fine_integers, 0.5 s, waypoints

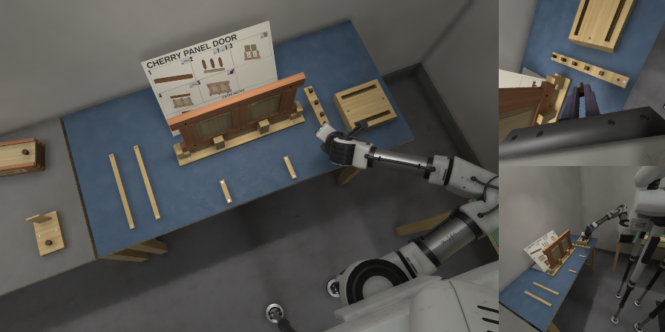R 677 -158 158, 50 -25 -83, -77 -56 -31, 11. Base. Camera 371 227 1228, 26 -10 -96, -35 -94 0
67657,-15794,15821,-25847,14616,-9112,1095,0,0,0

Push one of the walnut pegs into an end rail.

71130,-11160,21703,-25656,6715,-16505,40,6,14,1
